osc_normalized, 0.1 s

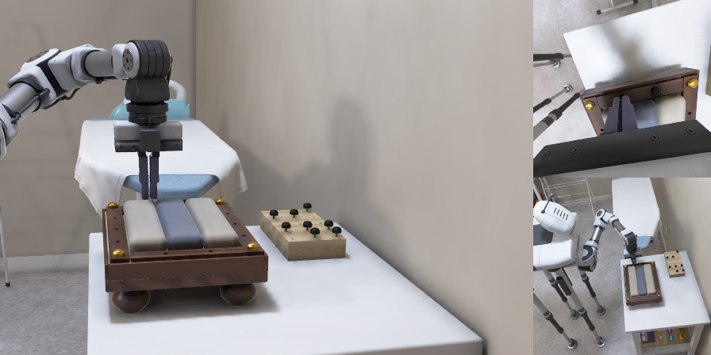R 551 -2 111, 1 0 -100, 100 0 1, 3. Base. Camera 464 -1185 384, 24 95 -20, 97 -24 2

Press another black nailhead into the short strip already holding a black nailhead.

[0.000, 0.000, -0.032, 0.000, 0.000, 0.000, 0.88, 0.000, 0.000, 0.000]
